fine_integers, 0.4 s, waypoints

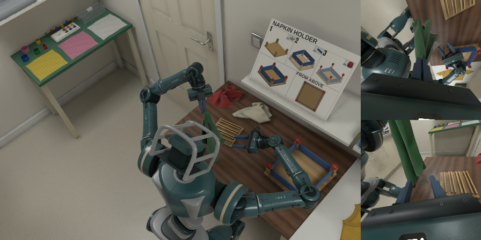R 392 -29 929, -27 91 -32, 96 28 0, 46. L 348 120 1139, -28 -31 -91, 74 -67 0, 2. Base. Camera -430 -529 2369, 43 45 -78, 59 -80 -14
39168,-2885,92874,-11931,-15952,-8616,4567,34812,12007,113868,26566,11846,-5819,244,0,0,0

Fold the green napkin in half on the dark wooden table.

39503,-2648,93013,-11892,-15972,-8580,4483,34821,12046,113882,26910,11248,-5902,314,-29,-6,0
